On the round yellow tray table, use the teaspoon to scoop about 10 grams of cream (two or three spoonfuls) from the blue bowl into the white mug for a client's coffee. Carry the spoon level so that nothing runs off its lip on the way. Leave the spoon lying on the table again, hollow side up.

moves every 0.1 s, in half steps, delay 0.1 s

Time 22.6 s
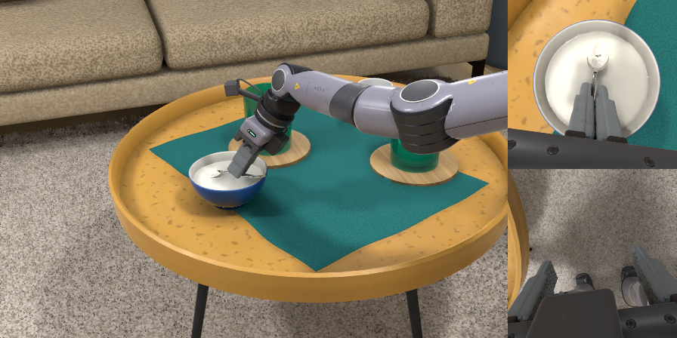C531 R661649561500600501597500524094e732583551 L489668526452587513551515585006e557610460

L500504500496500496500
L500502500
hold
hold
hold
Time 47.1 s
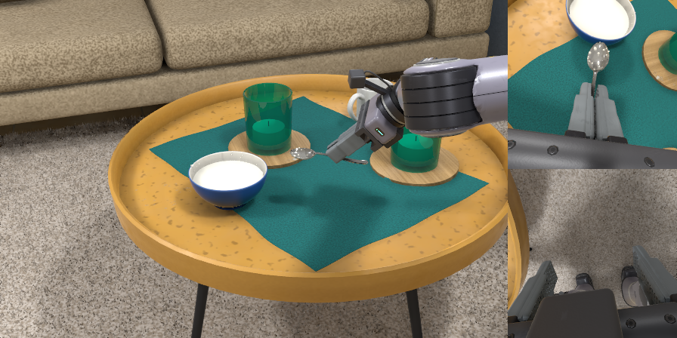C531 R661649561500600501597500524094e732583551 L532655512433571522524492597006e554591434

L487572477500496500500
L495572486
L500570494
L501560499
L500550500
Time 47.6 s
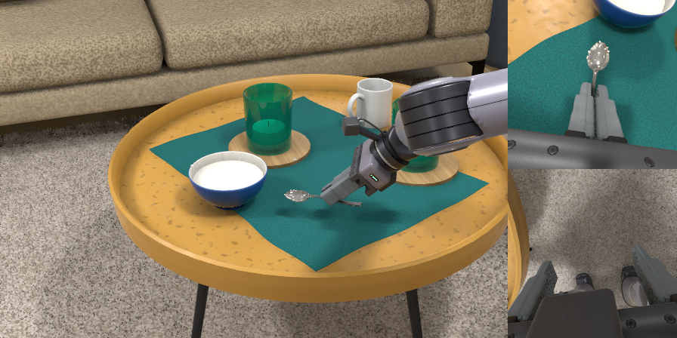C531 R661649561500600501597500524094e732583551 L530674508432571521521492597006e555598435

L500534500
L500520500
L500508500
hold
hold
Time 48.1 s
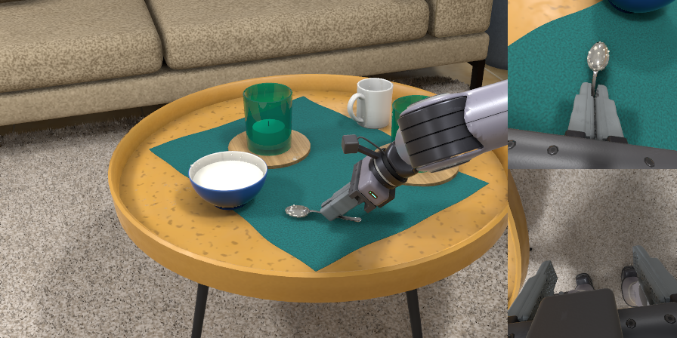C531 R661649561500600501597500524094e732583551 L530680508432571521521492597006e556604436

hold
hold
L500500500
L500504500
L500508500
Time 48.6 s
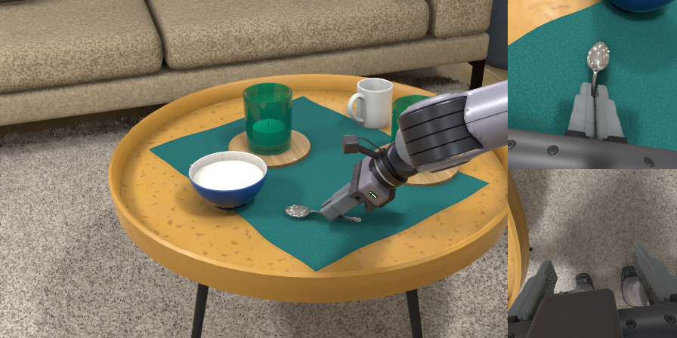C531 R661649561500600501597500524094e732583551 L530680508432571521521492597006e556604436

L500510500
L500510500
L500510500
L500500500
hold
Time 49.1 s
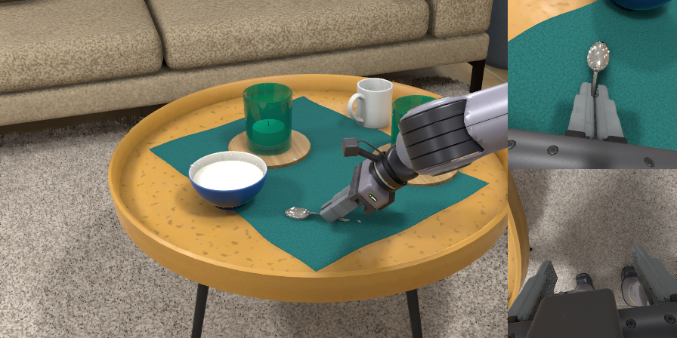C531 R661649561500600501597500524094e732583551 L530682508432570521522492597006e556606436

hold
hold
hold
hold
L500500500497500500518
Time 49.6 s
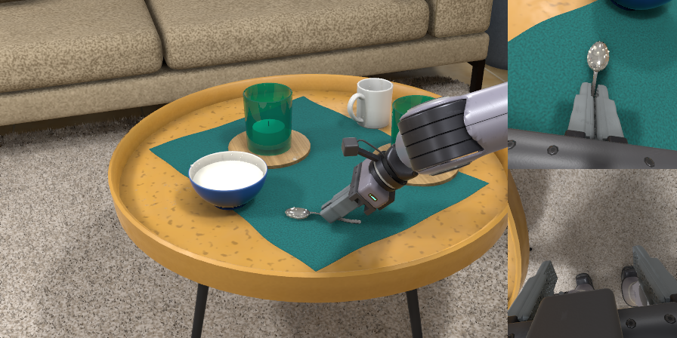C531 R661649561500600501597500524094e732583551 L530681508432571521521492597006e556605436

hold
L500500500500500500500
hold
hold
hold
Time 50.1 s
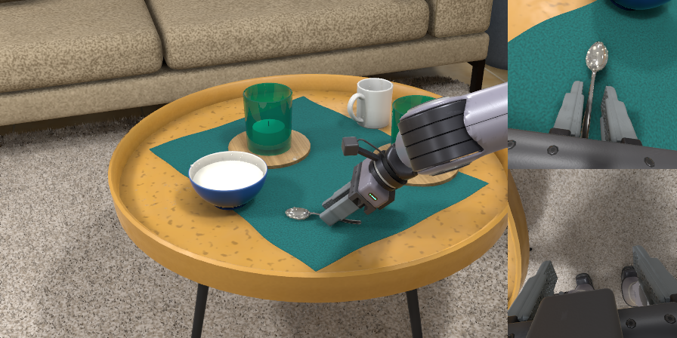C531 R661649561500600501597500524094e732583551 L530681508432571520522492597024e556605436

hold
hold
hold
hold
hold
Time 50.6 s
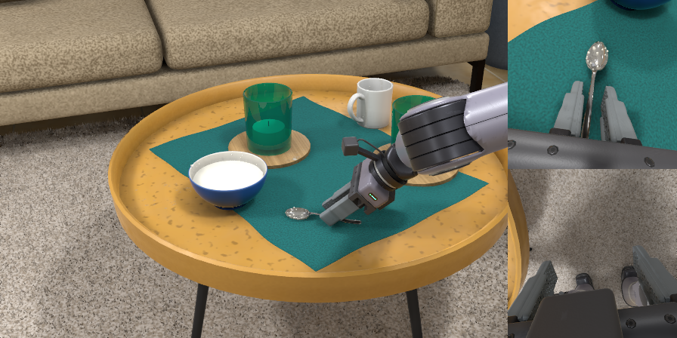C531 R661649561500600501597500524094e732583551 L530681508432571520522493597024e556605436

hold
hold
hold
hold
hold
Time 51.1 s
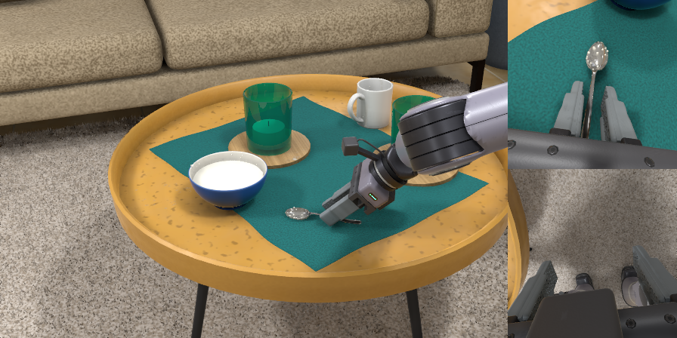C531 R661649561500600501597500524094e732583551 L530681508432571520522493597024e556605436

hold
hold
hold
hold
hold
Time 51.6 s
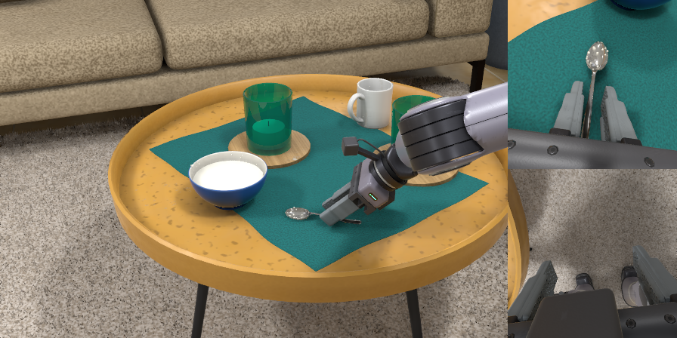C531 R661649561500600501597500524094e732583551 L530681508432571520522493597024e556605436

hold
hold
hold
hold
hold
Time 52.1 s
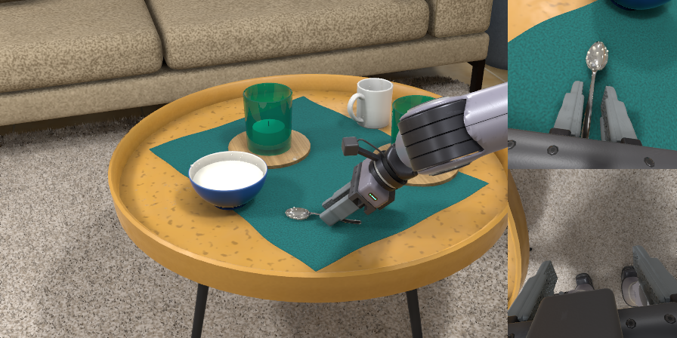C531 R661649561500600501597500524094e732583551 L530681508432571520522493597024e556605436

hold
hold
hold
hold
L499492499
